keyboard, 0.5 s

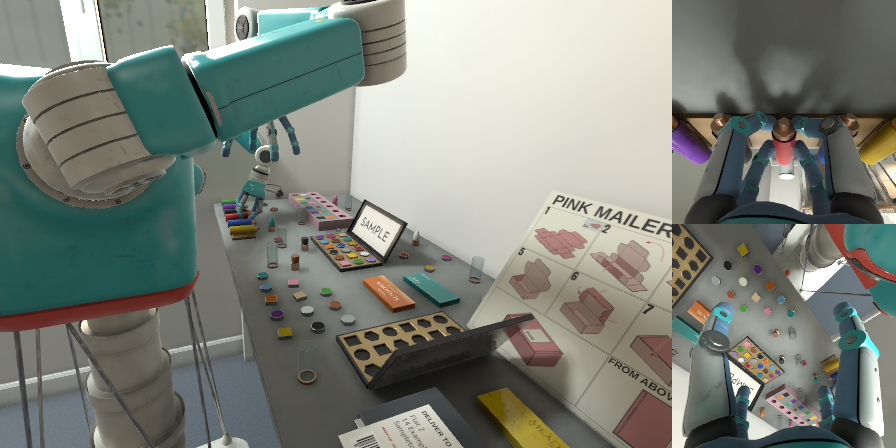R -144 96 711, 0 100 0, -48 0 88, 126, tips 0 -73 123, 72 0 123, 0 72 123, -72 0 123. L -295 374 1135, -33 94 -13, 87 25 -41, 29, tips 0 19 123, 20 0 122, 0 -23 123, -23 0 123. Base. Camera 402, 1 33 94, 100 -4 0

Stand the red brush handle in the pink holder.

L> d27 r73 w37 i9 q6 l7 x15
